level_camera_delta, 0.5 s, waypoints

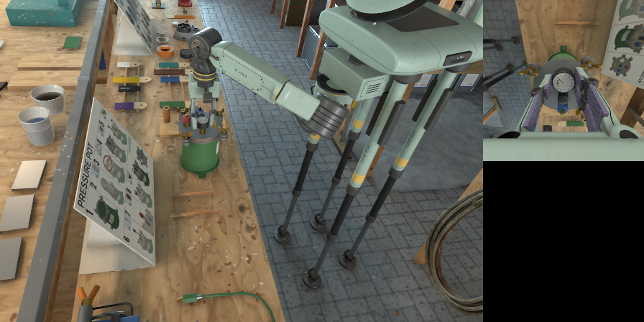R -53 666 899, 0 100 -1, -98 -1 -20, 38. Base. Camera 879, 7 67 73, 100 -10 0

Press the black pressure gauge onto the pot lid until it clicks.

R500508500500500499491 B500500500
